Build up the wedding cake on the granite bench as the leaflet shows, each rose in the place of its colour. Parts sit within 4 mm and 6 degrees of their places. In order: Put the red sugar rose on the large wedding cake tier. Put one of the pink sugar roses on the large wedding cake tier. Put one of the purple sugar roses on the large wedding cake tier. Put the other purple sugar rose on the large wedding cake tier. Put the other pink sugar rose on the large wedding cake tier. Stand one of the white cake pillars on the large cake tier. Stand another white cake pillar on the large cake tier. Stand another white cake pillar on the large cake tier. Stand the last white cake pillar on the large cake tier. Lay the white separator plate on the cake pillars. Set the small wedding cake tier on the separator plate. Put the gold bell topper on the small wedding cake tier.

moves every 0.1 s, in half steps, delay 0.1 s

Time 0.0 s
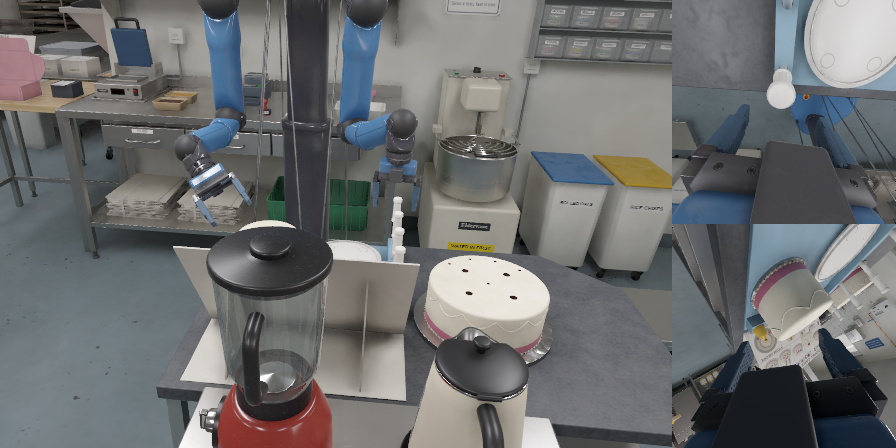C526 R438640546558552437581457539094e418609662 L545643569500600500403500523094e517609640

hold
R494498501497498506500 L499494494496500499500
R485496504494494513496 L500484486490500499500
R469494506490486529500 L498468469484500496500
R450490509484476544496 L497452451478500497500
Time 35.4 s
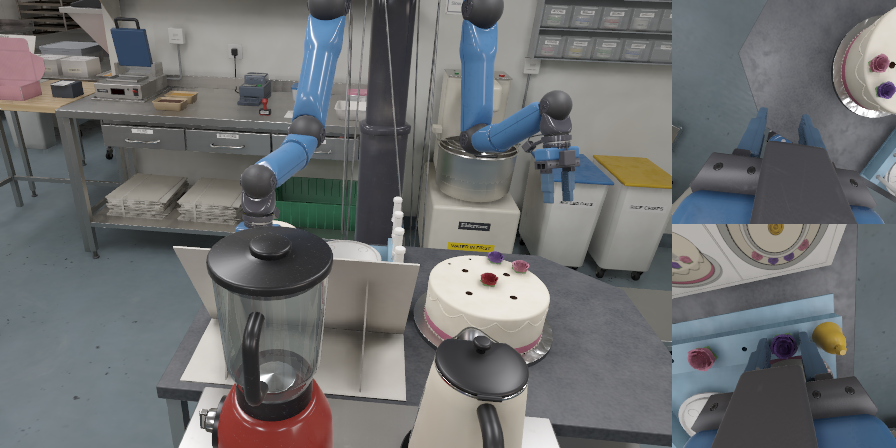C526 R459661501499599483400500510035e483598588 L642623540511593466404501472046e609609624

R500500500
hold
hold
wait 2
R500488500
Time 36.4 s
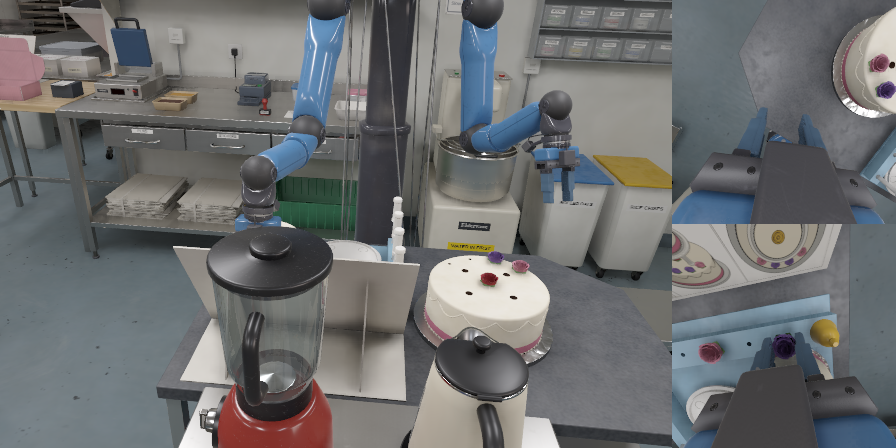C526 R460655501498598483400500510031e483598588 L642623540511593466404501472046e609609624

R522424501
R540422503
R558424502500502500500
R573434503
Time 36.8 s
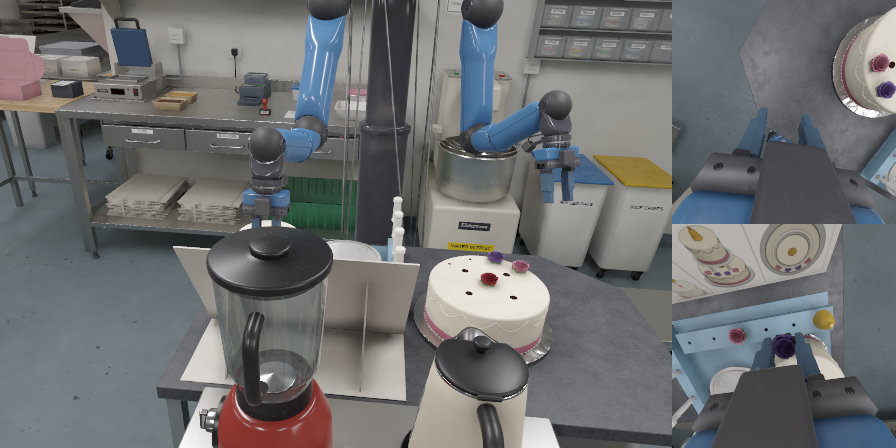C526 R466638501498598482401500510031e485598588 L642623540511593465404501472046e609609624

R584444503
R591454504
R592462505
R595470504
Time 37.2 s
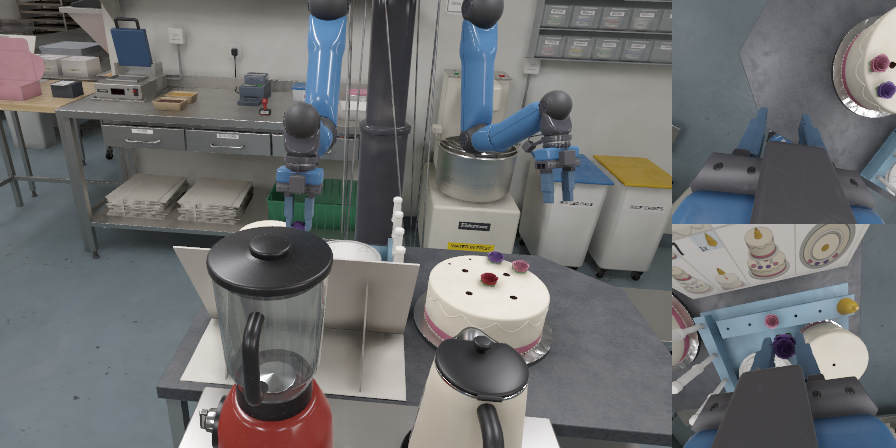C526 R485626502498598482401500511031e492598587 L642623540511593466404501472046e609609624

R597474505
R599476504500502500500
R599478504498502499500
R599482504496500498500
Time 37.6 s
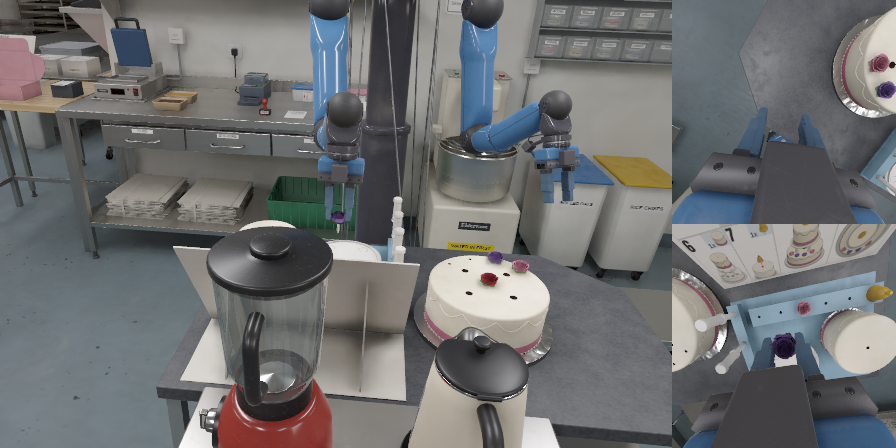C526 R507620503497598482401500512031e500598585 L642623540511593466404501472046e609609624

R599486504
R599488504
R599490504
R599492505501502498500
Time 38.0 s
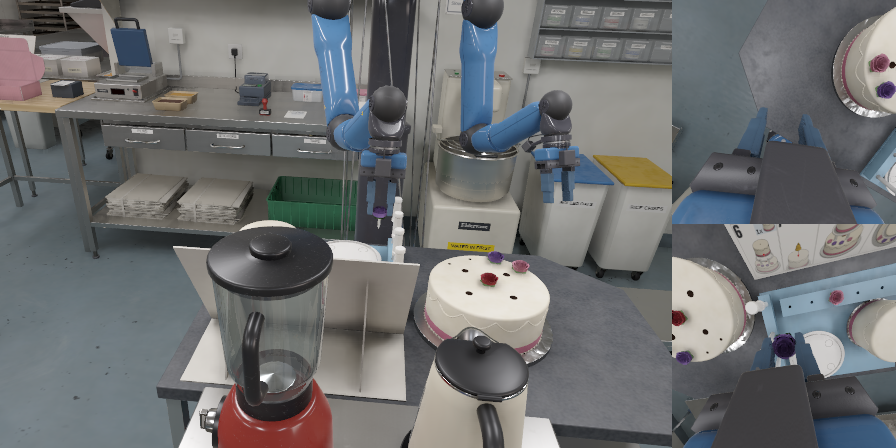C526 R530617504498598481401500512031e509596584 L642623540511593466404501472046e609609624

R600496506503502499500
R601498504504500500500
R601502504
R599508505
